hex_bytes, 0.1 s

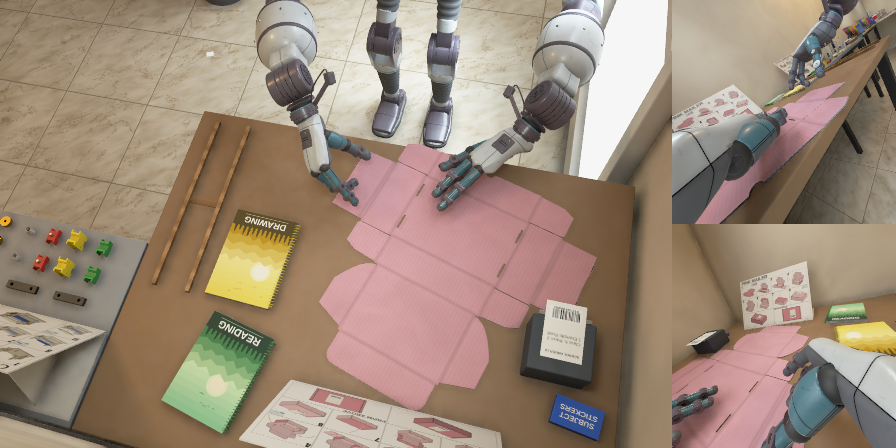R -58 1230 711, 69 70 -20, -28 0 -96, 73, tips 21 -1 155, 29 119 156, 6 65 154. L 206 1319 722, -28 93 -22, 72 36 59, 35, tips 72 -128 91, 37 -177 120, 6 -190 126. Base. Camera 2087, -8 90 43, 100 8 0

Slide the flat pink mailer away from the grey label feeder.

8008008008008008005B9800800800800800800800800800800800800800800800B3D800800800800800800800800800800800800
